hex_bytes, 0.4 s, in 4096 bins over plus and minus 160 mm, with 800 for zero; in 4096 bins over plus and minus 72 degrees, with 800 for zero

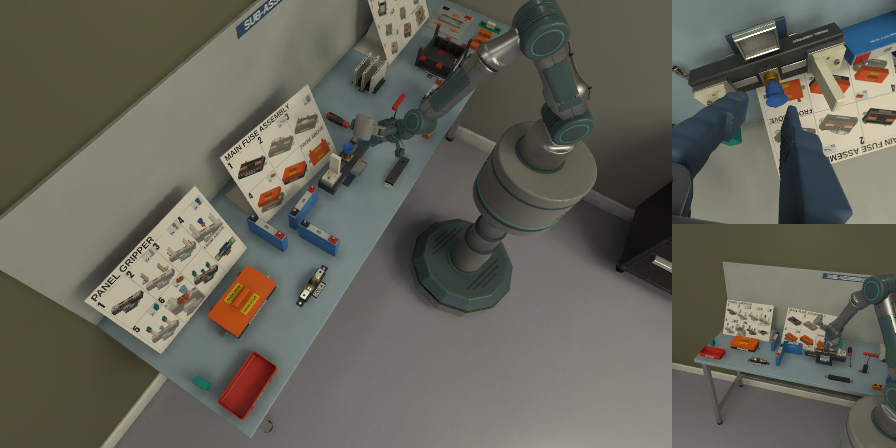R 152 1125 917, -60 76 27, -75 -42 -51, 42. Base. Camera 1334, 5 88 47, 100 -6 0

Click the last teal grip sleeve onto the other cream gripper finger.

9558D285E7F08103C8892800800800
